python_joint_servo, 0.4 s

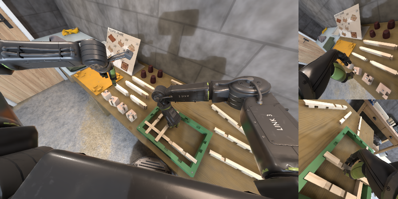R joints 85 8 -111 92 -84 98 21, 370 -62 48, 3 7 -100, -46 -88 -8, 13, tips 16 33 125, 22 61 126, 4 61 126, -10 40 67, -21 39 59. L joints 118 59 -111 128 66 -89 98, 440 264 254, 0 0 -100, -87 -50 0, 28, tips 15 -25 125, 23 -68 126, 7 -68 126, -10 -40 66, -22 -39 60. Torso joints 441. Base. Camera 96 16 602, 59 11 -80, 19 -98 0
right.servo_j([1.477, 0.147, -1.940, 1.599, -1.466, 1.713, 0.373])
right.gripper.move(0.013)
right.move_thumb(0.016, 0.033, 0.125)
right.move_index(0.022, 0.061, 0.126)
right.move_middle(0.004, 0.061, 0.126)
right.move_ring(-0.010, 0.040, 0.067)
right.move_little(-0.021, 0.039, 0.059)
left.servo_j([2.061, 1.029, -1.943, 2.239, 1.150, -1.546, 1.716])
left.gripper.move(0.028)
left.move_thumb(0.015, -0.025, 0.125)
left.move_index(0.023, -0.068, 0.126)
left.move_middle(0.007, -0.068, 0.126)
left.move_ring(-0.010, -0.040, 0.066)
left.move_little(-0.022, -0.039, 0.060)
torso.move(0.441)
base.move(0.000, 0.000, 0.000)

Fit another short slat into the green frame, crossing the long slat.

right.servo_j([1.454, 0.139, -1.954, 1.577, -1.486, 1.696, 0.366])
right.gripper.move(0.000)
right.move_thumb(0.016, 0.048, 0.121)
right.move_index(0.021, 0.053, 0.123)
right.move_middle(0.004, 0.055, 0.123)
right.move_ring(-0.011, 0.040, 0.066)
left.move_thumb(0.016, -0.025, 0.125)
left.move_middle(0.007, -0.068, 0.125)
left.move_little(-0.021, -0.039, 0.060)
